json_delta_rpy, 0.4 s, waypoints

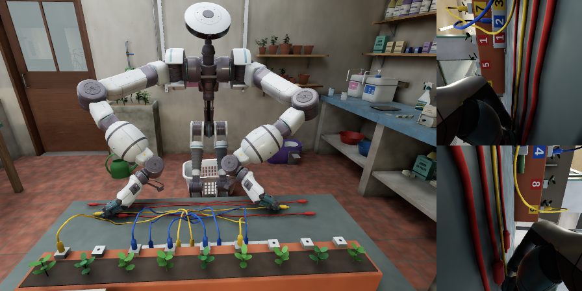R 721 -422 16, 10 -85 -52, 99 3 14, 0, tips 19 47 154, 25 69 156, 9 54 91. L 714 267 17, 9 85 -52, -99 1 -15, 0, tips 19 -49 154, 25 -70 156, 9 -54 91. Base. Camera 1457 -15 602, -92 5 -39, 5 100 0

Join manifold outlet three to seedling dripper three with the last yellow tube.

{"right": {"position": {"x": -0.1, "y": -1.1, "z": 21.9}, "rotation": {"roll": 0.1, "pitch": 0.1, "yaw": -0.1}, "thumb": {"thumb_x": 2.8, "thumb_y": 7.9, "thumb_z": -1.6}, "index": {"index_x": 1.3, "index_y": -10.4, "index_z": -2.6}, "middle": {"middle_x": 0.0, "middle_y": -0.1, "middle_z": -1.3}}, "left": {"position": {"x": -0.1, "y": 0.1, "z": 21.6}, "rotation": {"roll": -0.1, "pitch": 0.1, "yaw": 0.0}, "thumb": {"thumb_x": 3.0, "thumb_y": -9.3, "thumb_z": -2.1}, "index": {"index_x": 1.4, "index_y": 10.1, "index_z": -2.8}, "middle": {"middle_x": 0.0, "middle_y": 0.0, "middle_z": -2.4}}, "base": {"forward": 0.1, "left": 0.1, "turn_left": 0.0}}
